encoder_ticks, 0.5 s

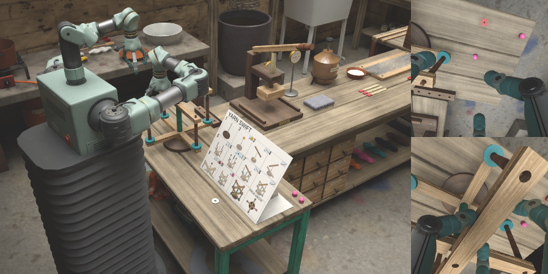R joints 93 -1 -89 90 -122 105 156, 445 114 1010, 3 7 -100, 16 99 7, 56, tips 0 -12 146, 38 29 146, -38 29 147. L joints 94 60 -76 94 -138 137 108, 487 391 1092, -1 0 -100, -57 82 0, 82, tips 0 15 147, 56 -33 147, -57 -33 146. Torso joints 402. Base. Camera -490 -1278 1959, 54 63 -56, 76 -65 -1
3103,2040,1031,3068,657,3242,3829,56,0,-12,146,38,29,146,-38,29,147,3119,2727,1179,3122,478,3602,3282,82,0,15,147,56,-33,147,-57,-33,146,402,0,0,2048

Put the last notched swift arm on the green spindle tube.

3091,2046,1027,3077,648,3230,3832,41,0,-1,141,38,22,146,-38,22,146,3120,2727,1179,3121,478,3602,3282,82,0,16,147,56,-33,147,-56,-33,147,402,0,0,2048
